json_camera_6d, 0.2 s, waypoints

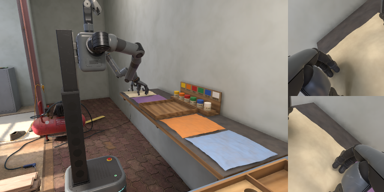R -15 -25 1694, 2 97 24, 93 -11 36, 54, tips 16 11 124, 27 82 125, 6 82 125, -13 40 67. L -84 -68 1859, 2 97 25, -93 12 -36, 54, tips 17 -12 124, 27 -82 125, 6 -82 125, -13 -40 67. Base. Camera 1218, -1 -97 -25
{"right": {"position": [-0.015, -0.025, 1.694], "rotation": [-0.378, -0.214, 0.901, 0.926, -0.111, 0.362], "gripper": 0.054, "thumb": [0.016, 0.011, 0.124], "index": [0.027, 0.082, 0.125], "middle": [0.006, 0.082, 0.125], "ring": [-0.013, 0.040, 0.067]}, "left": {"position": [-0.084, -0.068, 1.859], "rotation": [0.375, 0.221, -0.900, -0.927, 0.115, -0.358], "gripper": 0.054, "thumb": [0.017, -0.012, 0.124], "index": [0.027, -0.082, 0.125], "middle": [0.006, -0.082, 0.125], "ring": [-0.013, -0.040, 0.067]}, "base": [0.000, 0.000, 0.000]}

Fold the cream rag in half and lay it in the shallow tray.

{"right": {"position": [-0.015, -0.023, 1.695], "rotation": [-0.378, -0.215, 0.900, 0.926, -0.112, 0.362], "gripper": 0.054, "thumb": [0.016, 0.011, 0.124], "index": [0.027, 0.081, 0.125], "middle": [0.006, 0.081, 0.125], "ring": [-0.013, 0.040, 0.067]}, "left": {"position": [-0.084, -0.065, 1.860], "rotation": [0.374, 0.220, -0.901, -0.927, 0.115, -0.357], "gripper": 0.054, "thumb": [0.017, -0.012, 0.124], "index": [0.027, -0.083, 0.125], "middle": [0.006, -0.082, 0.125], "ring": [-0.013, -0.040, 0.067]}, "base": [0.000, 0.000, 0.000]}
